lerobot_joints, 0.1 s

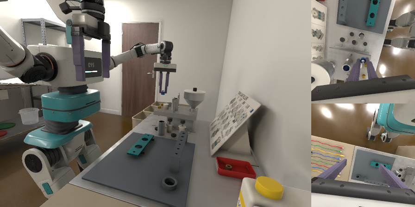R joints 144 55 -105 112 129 -106 58, 331 -252 347, 0 0 -100, 0 100 0, 128. L joints 123 43 -112 93 -66 91 -29, 474 239 236, -1 -1 -100, -96 -27 1, 21. Torso joints 352. Base. Camera 637 -724 394, -20 95 -24, 97 22 6
{"right_j1.pos": 143.7, "right_j2.pos": 55.4, "right_j3.pos": -104.9, "right_j4.pos": 111.8, "right_j5.pos": 129.3, "right_j6.pos": -106.4, "right_j7.pos": 58.2, "right_grip.pos": 100, "left_j1.pos": 123.4, "left_j2.pos": 43.5, "left_j3.pos": -111.9, "left_j4.pos": 93.3, "left_j5.pos": -65.8, "left_j6.pos": 91.1, "left_j7.pos": -29.0, "left_grip.pos": 17, "t1.pos": 352.4, "forward.pos": 0.0, "left.pos": 0.0, "turn_left.pos": 0.0}

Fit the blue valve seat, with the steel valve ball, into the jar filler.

{"right_j1.pos": 143.7, "right_j2.pos": 55.3, "right_j3.pos": -104.9, "right_j4.pos": 111.6, "right_j5.pos": 129.3, "right_j6.pos": -106.5, "right_j7.pos": 58.2, "right_grip.pos": 100, "left_j1.pos": 122.7, "left_j2.pos": 45.3, "left_j3.pos": -113.9, "left_j4.pos": 84.3, "left_j5.pos": -67.9, "left_j6.pos": 93.1, "left_j7.pos": -34.6, "left_grip.pos": 0, "t1.pos": 351.9, "forward.pos": 0.0, "left.pos": 0.0, "turn_left.pos": 0.0}
